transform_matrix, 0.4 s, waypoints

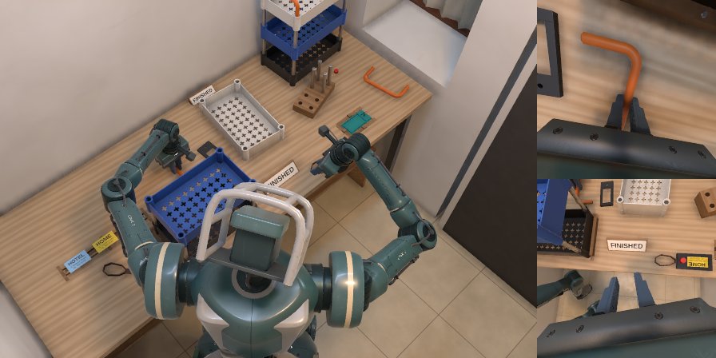R 498 -160 914, 25 43 -87, 87 -49 1, 27. L 591 309 733, -1 -1 -100, -73 68 0, 13. Base. Camera -468 -46 2317, 55 2 -84, 5 -100 1
right matrix: 0.426 0.870 0.246 0.498 0.759 -0.492 0.426 -0.160 0.493 0.005 -0.870 0.914; gripper: 0.027
left matrix: -0.684 -0.730 -0.006 0.591 -0.730 0.684 -0.009 0.309 0.011 -0.002 -1.000 0.733; gripper: 0.013
base: 0.000 0.000 0.000

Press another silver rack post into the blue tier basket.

right matrix: 0.426 0.870 0.246 0.498 0.759 -0.492 0.427 -0.160 0.493 0.005 -0.870 0.914
left matrix: -0.683 -0.730 -0.006 0.591 -0.730 0.683 -0.009 0.309 0.011 -0.002 -1.000 0.775; gripper: 0.000
